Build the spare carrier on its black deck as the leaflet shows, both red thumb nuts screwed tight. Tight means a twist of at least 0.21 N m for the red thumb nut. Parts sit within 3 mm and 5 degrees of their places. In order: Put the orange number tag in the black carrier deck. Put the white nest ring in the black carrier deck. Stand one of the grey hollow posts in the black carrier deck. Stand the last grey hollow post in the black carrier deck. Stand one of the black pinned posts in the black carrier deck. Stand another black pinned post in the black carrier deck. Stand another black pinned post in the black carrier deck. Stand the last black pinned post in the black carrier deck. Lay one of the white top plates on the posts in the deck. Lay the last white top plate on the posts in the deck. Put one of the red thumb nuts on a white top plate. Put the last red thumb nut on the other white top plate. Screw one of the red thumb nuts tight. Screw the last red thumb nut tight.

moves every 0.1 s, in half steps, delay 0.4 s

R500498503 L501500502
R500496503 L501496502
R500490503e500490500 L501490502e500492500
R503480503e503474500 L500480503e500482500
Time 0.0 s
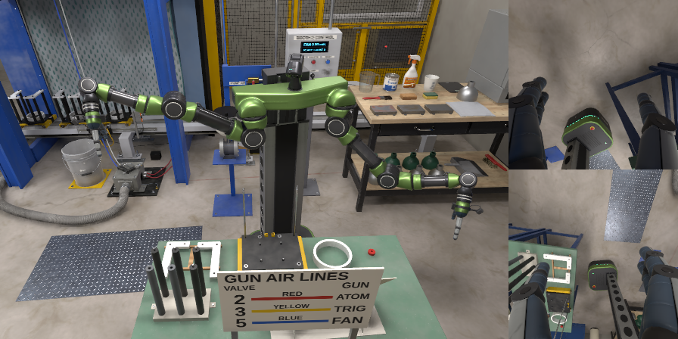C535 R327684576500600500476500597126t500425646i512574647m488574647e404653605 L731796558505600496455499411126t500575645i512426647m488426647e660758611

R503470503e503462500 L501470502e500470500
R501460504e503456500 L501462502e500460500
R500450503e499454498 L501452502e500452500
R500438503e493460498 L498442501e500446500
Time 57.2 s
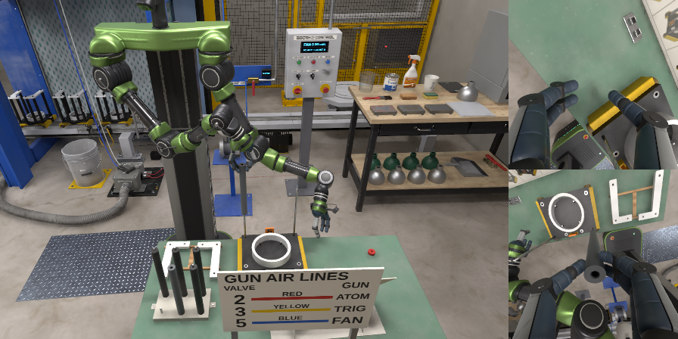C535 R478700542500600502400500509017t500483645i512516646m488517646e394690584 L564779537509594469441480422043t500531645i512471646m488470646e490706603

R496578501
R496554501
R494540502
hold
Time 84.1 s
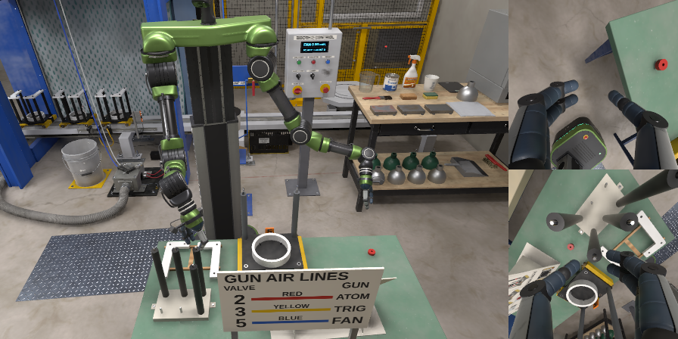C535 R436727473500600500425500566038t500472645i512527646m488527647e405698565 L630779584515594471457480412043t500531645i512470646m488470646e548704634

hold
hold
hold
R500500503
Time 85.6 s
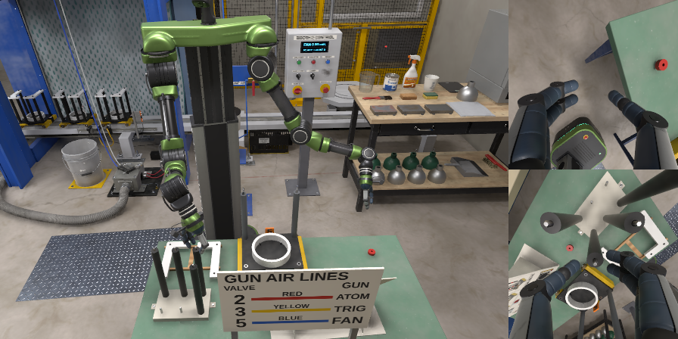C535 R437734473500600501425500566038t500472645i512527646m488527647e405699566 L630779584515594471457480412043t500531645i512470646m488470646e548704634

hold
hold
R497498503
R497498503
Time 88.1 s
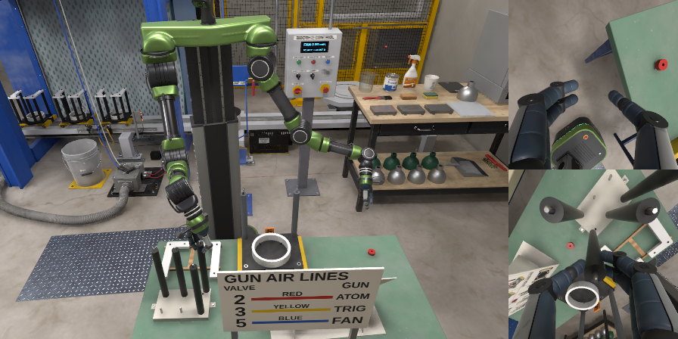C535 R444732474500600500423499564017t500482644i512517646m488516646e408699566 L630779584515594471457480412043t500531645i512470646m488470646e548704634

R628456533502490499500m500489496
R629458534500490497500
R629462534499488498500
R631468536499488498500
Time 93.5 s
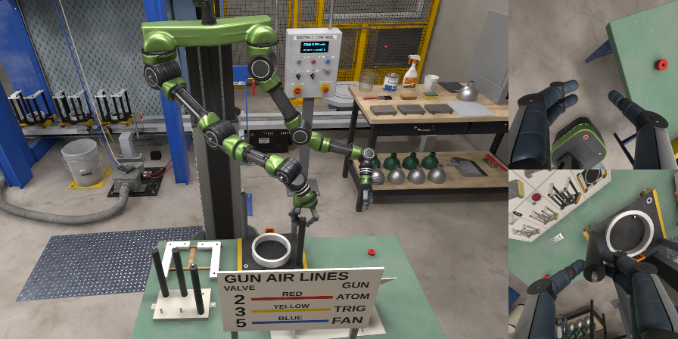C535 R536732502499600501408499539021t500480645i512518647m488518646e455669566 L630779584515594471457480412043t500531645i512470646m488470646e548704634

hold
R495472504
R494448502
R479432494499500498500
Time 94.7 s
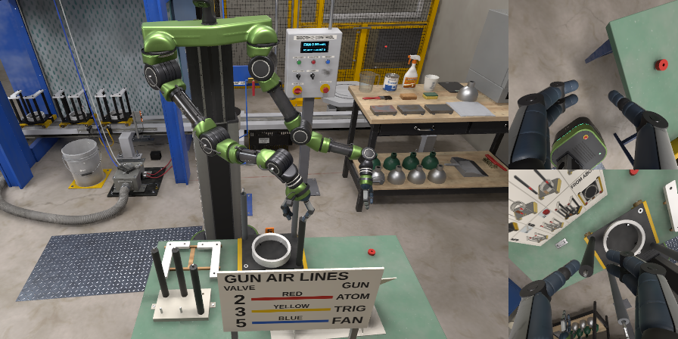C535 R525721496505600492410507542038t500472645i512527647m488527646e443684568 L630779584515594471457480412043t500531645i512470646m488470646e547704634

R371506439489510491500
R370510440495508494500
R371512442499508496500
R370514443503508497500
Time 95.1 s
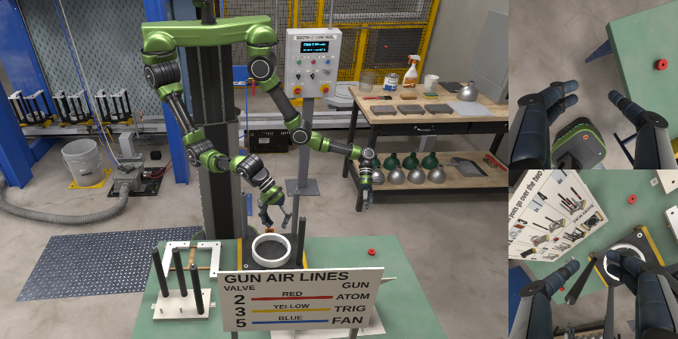C535 R504721486516596475414525543038t500472645i512527647m488527646e428697573 L630779584515594471457480412043t500531645i512470646m488470646e548704634

R371514442507510502500
R371514442514510507500
R373514441520510512500
R374510439530508516500
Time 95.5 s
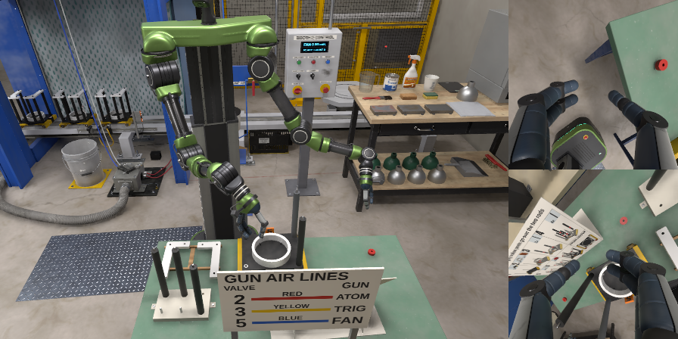C535 R484723476518594472417530547038t500472645i512527647m488527646e418700572 L630779584515594471457480412043t500531645i512470646m488470646e548704634

R376508438534506521500
R380506440534504521500
R388504446528502518500
R405502457519500513500
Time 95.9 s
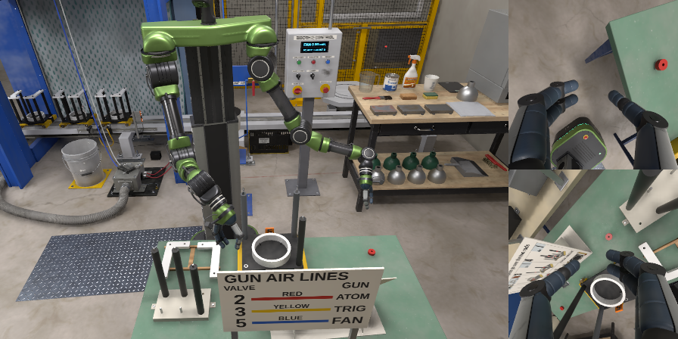C535 R463725466513597479419523553038t500472645i512527647m488527646e412696564 L630779584515594471457480412043t500531645i512470646m488470646e548704634

R429500469512500508500
R456500482
R478498493501500502500
hold
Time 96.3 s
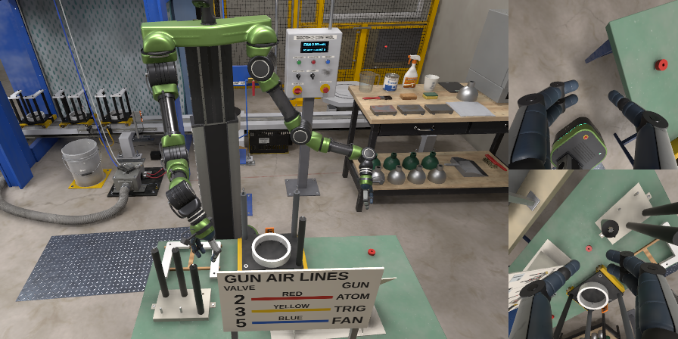C535 R444727456502600497418504558038t500472645i512527647m488527646e408685550 L630779584515594471457480412043t500531645i512470646m488470646e548704634

hold
hold
hold
hold
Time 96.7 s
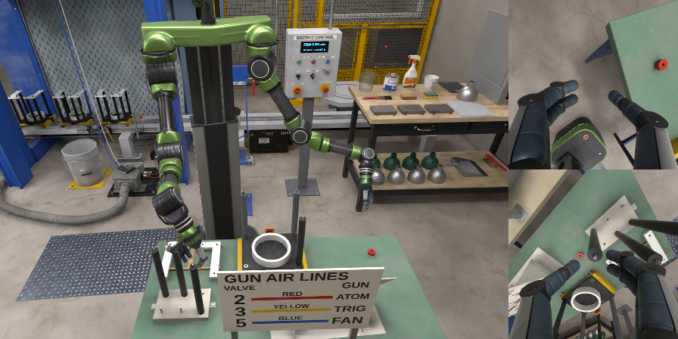C535 R437727453500600501418499558038t500472645i512527647m488527646e406682547 L630779584515594471457480412043t500531645i512470646m488470646e548704634

R496516501
R496534501
R497550503
R497556503
R497552503
R497544503
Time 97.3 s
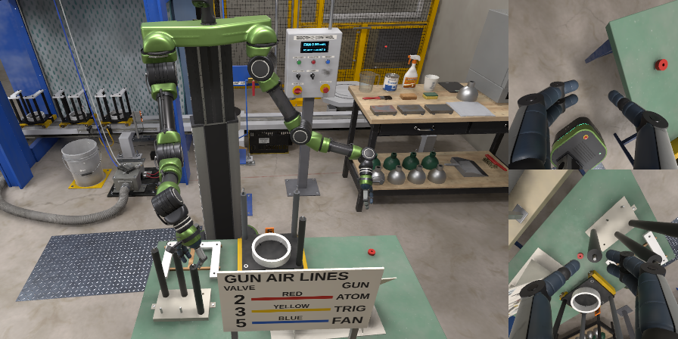C535 R437728453500600500418500557038t500472645i512527647m488527646e406682547 L630779584515594471457480412043t500531645i512470646m488470646e548704634

R497528503
hold
hold
hold
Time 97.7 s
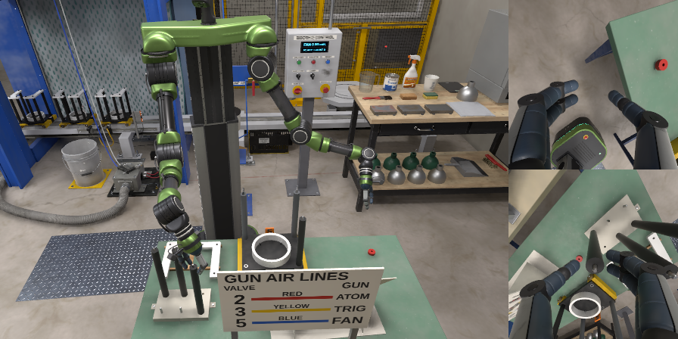C535 R436737452500600501418499557038t500472645i512527647m488527646e406682548 L630779584515594471457480412043t500531645i512470646m488470646e548704634

hold
Rt500503500i500496500m500496500
Rt500511500i500488500m500488500
Ri500488500
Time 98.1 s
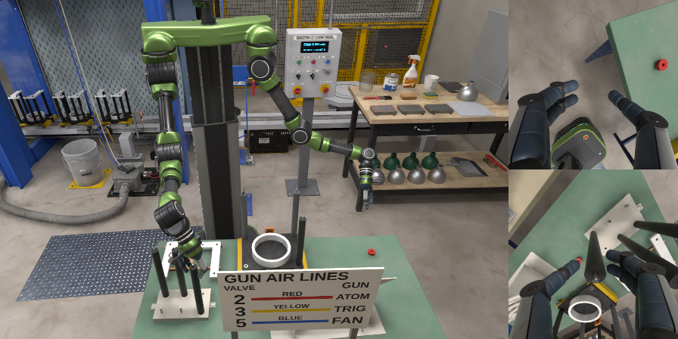C535 R436740452500600500418500557038t500472645i512527647m488527646e406682548 L630779584515594471457480412043t500531645i512470646m488470646e548704634

Rt500505500i500499500m500497500
Rt500506498i500495498m500494498
Rt500517493i500487495m500486495
Rt500525487i500479491m500478490
Rt500526486i500480491m500477489
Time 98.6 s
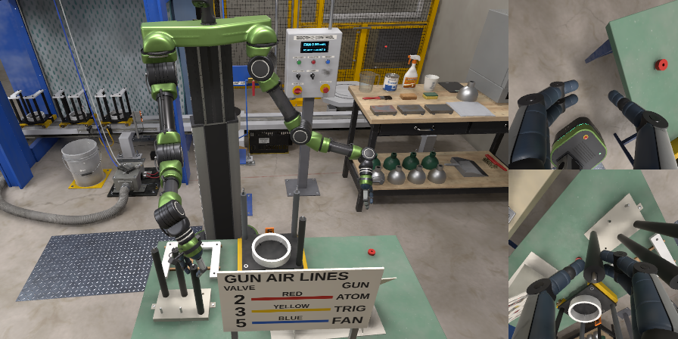C535 R436740452500600500418500557021t500480645i512517647m488519647e406682548 L630779584515594471457480412043t500531645i512470646m488470646e548704634

Rt500524488i500481492m500478490
Rt500518493i500486495m500482494
Rt500517493
hold
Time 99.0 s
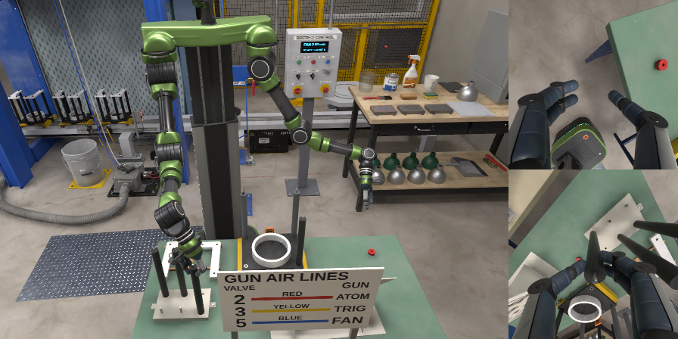C535 R436740452499600500418499557016t500483644i512515646m488518646e406682548 L630779584515594471457480412043t500531645i512470646m488470646e548704634

Rt500518492
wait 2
R497478503t500515494i500489496m500485494
R500460506t500512496i500491497m500487495
R514450522t500511496i500492497m500488495
R532450544t500510497i500493498m500489496
R550450565t500511496i500492497m500488496
R563448580500498500500t500512495
R571448589500496500500t500513495i500491497m500487495
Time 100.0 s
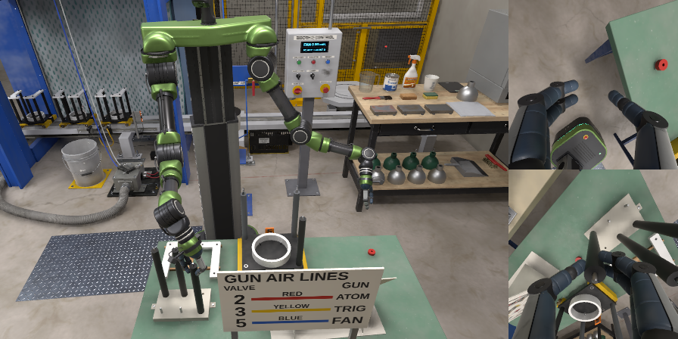C535 R437737453500600500418500557017t500482644i512515646m488518646e406683549 L630779584515594471457480412043t500531645i512470646m488470646e548704634

R575452594500494500500
R578460597503494500500t500512496
R582470599503492500500
R585482599503492500500
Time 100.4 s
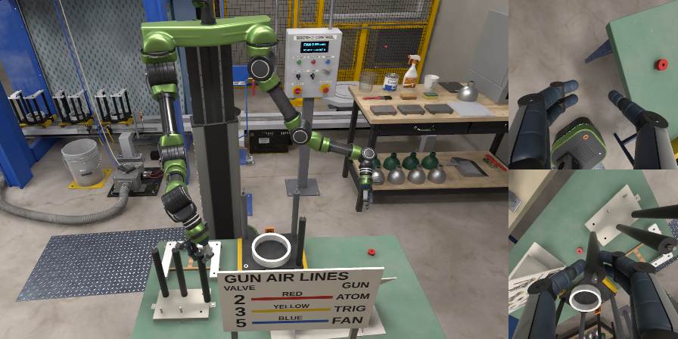C535 R445729463500600500418500557017t500482644i512515646m488518647e410691557 L630779584515594471457480412043t500531645i512470646m488470646e548704634

R586492597501492502500
R585498596500494500500
R582502593500494500500
R572502584502494499500t500512496i500492497m500488496
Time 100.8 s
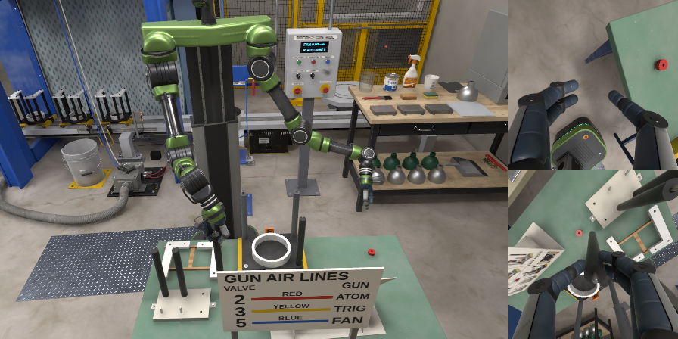C535 R459723478499600500416500554017t500482645i512515646m488518646e415696565 L630779584515594471457480412043t500531645i512470646m488470646e548704634

R561502571
R541508551503496500500
R526512533
R513508518
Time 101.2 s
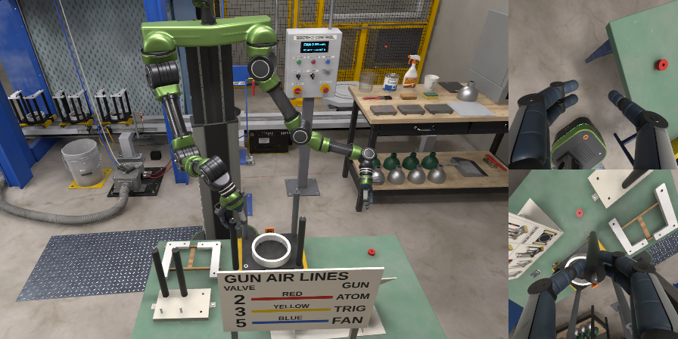C535 R473723494499600500414499551017t500482645i512515646m488518646e419700573 L630779584515594471457480412043t500531645i512470646m488470646e548704634

hold
hold
hold
hold
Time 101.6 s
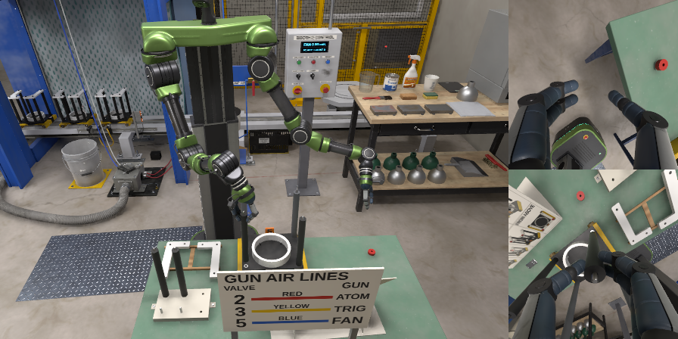C535 R480724502499600501413498549017t500482645i512515646m488518646e421702577 L630779584515594471457480412043t500531645i512470646m488470646e548704634

hold
hold
hold
hold
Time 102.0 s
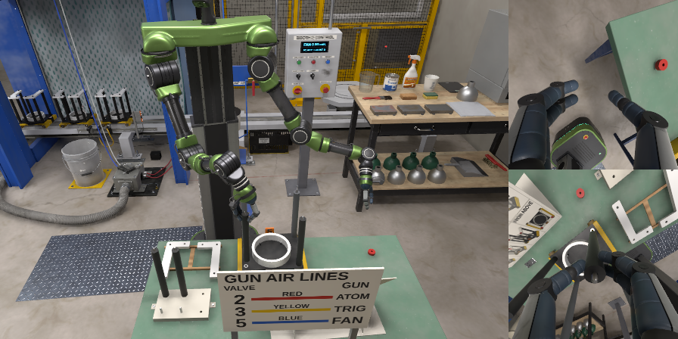C535 R481725502499600501413498549017t500482645i512515646m488518647e421702577 L630779584515594471457480412043t500531645i512470646m488470646e548704634

R496502498
R493506495
R493508492
R493508492
R493508492
R492508494
R493510495
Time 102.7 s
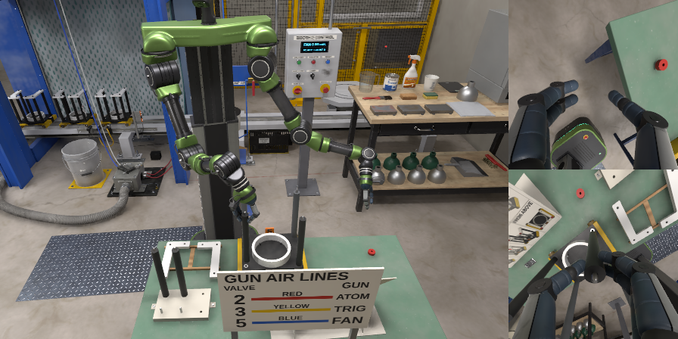C535 R480726502499600501413498549017t500482645i512515646m488518647e421702577 L630779584515594471457480412043t500531645i512470646m488470646e548704634

R496514498
R496518501
R497518503
R497518503499500498500
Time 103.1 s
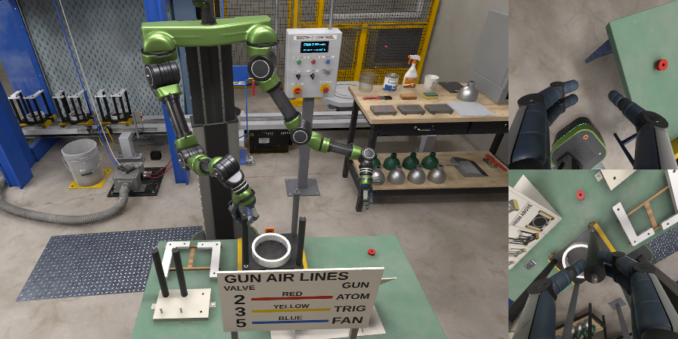C535 R480728500499600501413498549017t500482645i512515646m488518647e421702576 L630779584515594471457480412043t500531645i512470646m488470646e548704634

R495516504
hold
R497504503
hold
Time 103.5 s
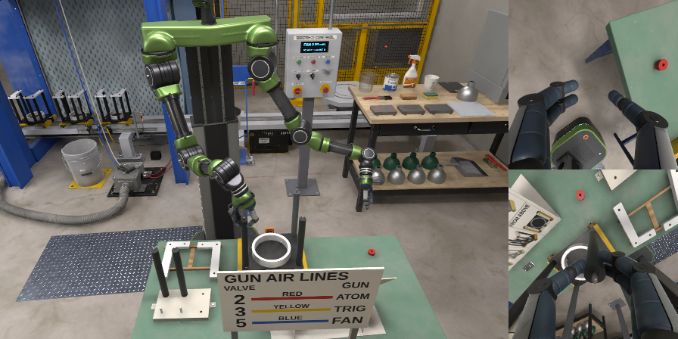C535 R480731500499600501413498549017t500482645i512515646m488518647e420702577 L630779584515594471457480412043t500531645i512470646m488470646e548704634

hold
Rt500508497i500494498m500491497
Rt500503499i500498499m500497499
Rt500499500i500501500m500501500
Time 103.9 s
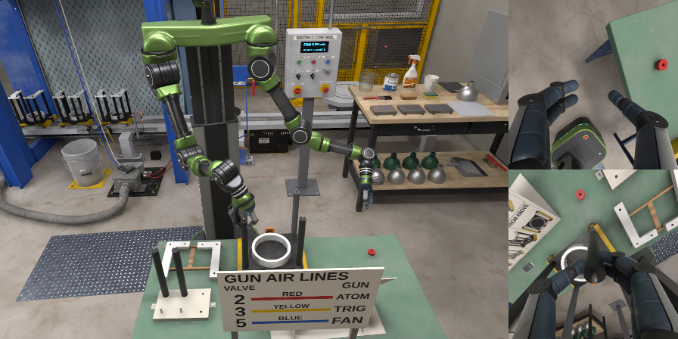C535 R479732500499600501413499549017t500482645i512515646m488518646e420703578 L630779584515594471457480412043t500531645i512470646m488470646e548704634

R497500503t500498500i500502500m500502500
Rt500497500i500503500m500503500
Rt500496500i500504500m500504500
Rt500492500i500509500m500507500
Rt500494501
Ri500506501
hold
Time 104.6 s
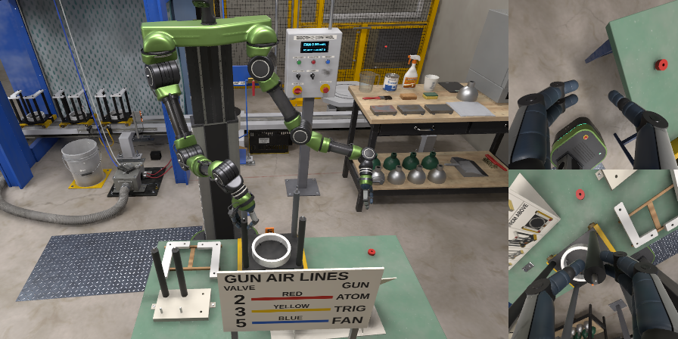C535 R479732500499600501413499549024t500478645i512519646m488521647e420703578 L630779584515594471457480412043t500531645i512470646m488470646e548704634

R497478500
R496452501
R481436493496502498500
R459438483492506497500
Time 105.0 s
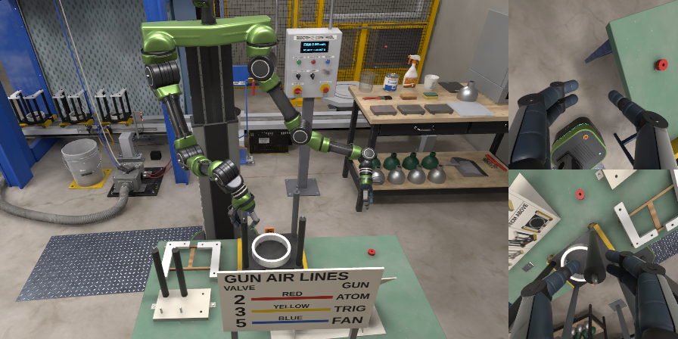C535 R479732500499600501413499549037t500472646i512526647m488527647e420703578 L630779584515594471457480412043t500531645i512470646m488470646e548704634

R429458469482508492500
R404480459470512486500
R385496451469514485500
R371506447471516485500
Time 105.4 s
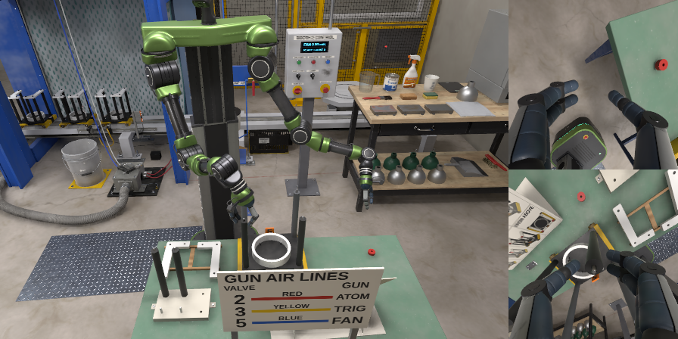C535 R477724499500600499413501550037t500472646i512527647m488527647e419702576 L630779584515594471457480412043t500531645i512470646m488470646e548704634

R365510447481516490500
R364516448492518494500
R365516447504516499500
R365516444517516504500
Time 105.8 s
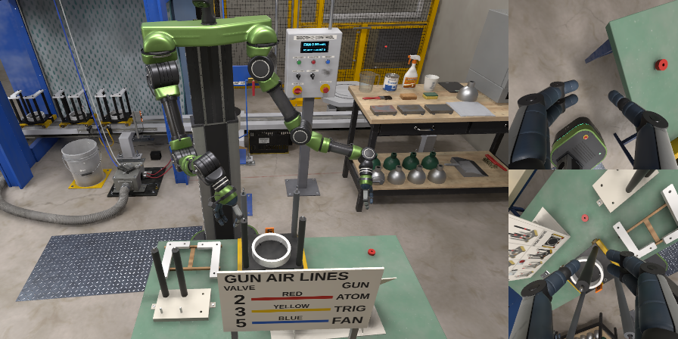C535 R461722491507598483418516555037t500472646i512527647m488527647e410707581 L630779584515594471457480412043t500531645i512470646m488470646e548704634

R370514443528512511500
R378512447533506514500
R396508455529502512500
R418504465521500509500
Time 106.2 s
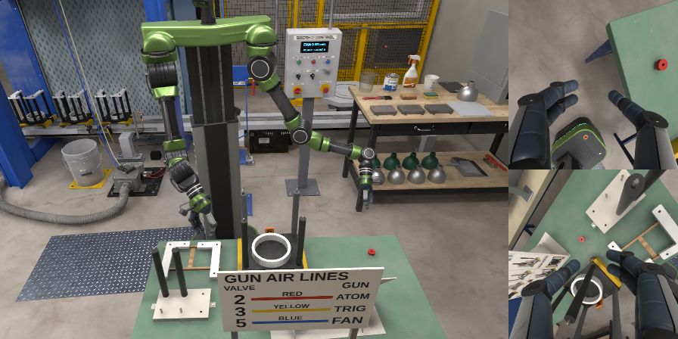C535 R439725482508598482423517562037t500472646i512527647m488527647e402708580 L630779584515594471457480412043t500531645i512470646m488470646e548704634

R446502480
hold
R489498499501500502500
hold
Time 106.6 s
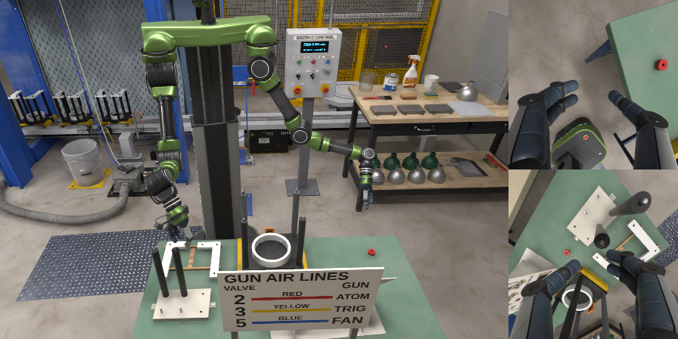C535 R421727474501600498424502566037t500472646i512527647m488527647e398701567 L630779584515594471457480412043t500531645i512470646m488470646e548704634

hold
hold
hold
hold
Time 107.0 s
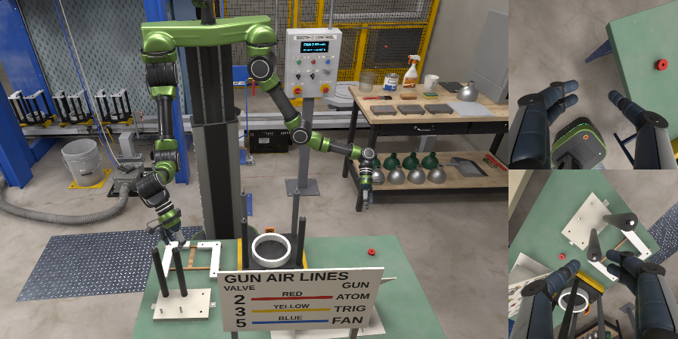C535 R418727473500600500424500566037t500472646i512527647m488527647e397700565 L630779584515594471457480412043t500531645i512470646m488470646e548704634

hold
R497500503
hold
R498500501
R498500501
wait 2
R497516503
R497534503499502498500
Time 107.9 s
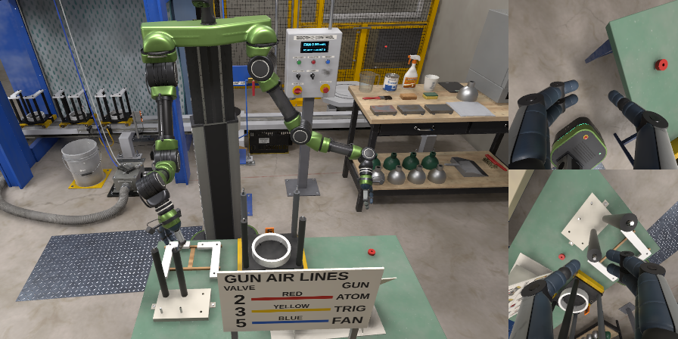C535 R418727472500600500424499566037t500472646i512527647m488527647e397700565 L630779584515594471457480412043t500531645i512470646m488470646e548704634

R497550503
R497558503
R497554503
R497544503500500500500
R497526503
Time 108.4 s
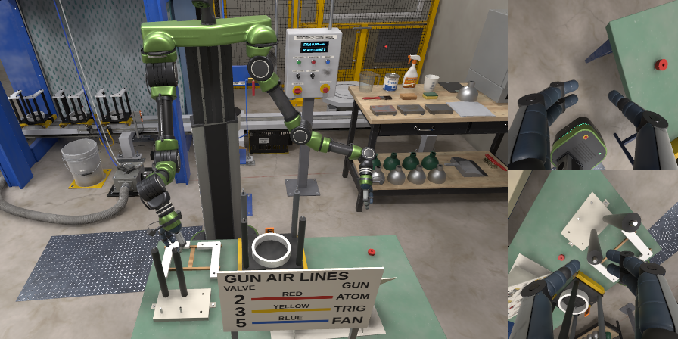C535 R418731472500600500425500566037t500472646i512527647m488527647e397700567 L630779584515594471457480412043t500531645i512470646m488470646e548704634

hold
R498504501
hold
hold
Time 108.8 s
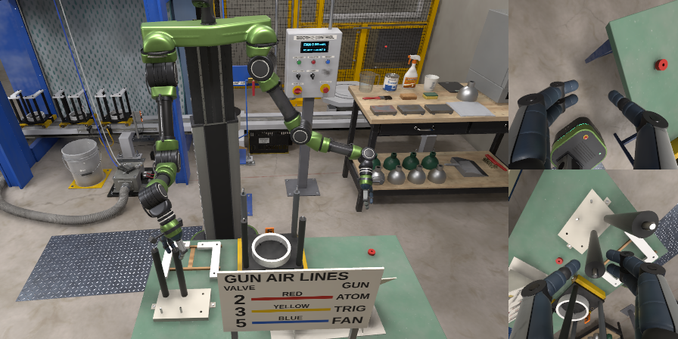C535 R418739472500600500425500566037t500472646i512527647m488527647e397702568 L630779584515594471457480412043t500531645i512470646m488470646e548704634

hold
Rt500509500i500491500m500491500
Rt500512500i500487500m500488500
Rt500509500i500492500m500491500
Rt500508497i500493498m500493498
Rt500518492i500486495m500486495
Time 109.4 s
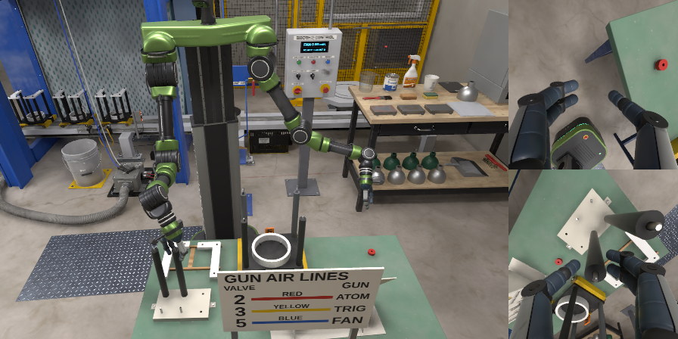C535 R418740472500600500425500566037t500472646i512527647m488527647e397702569 L630779584515594471457480412043t500531645i512470646m488470646e548704634

Rt500525487i500480491m500481491
Rt500522489i500482492m500482492
Rt500522490i500481492m500482493
Rt500523489i500481492m500481493
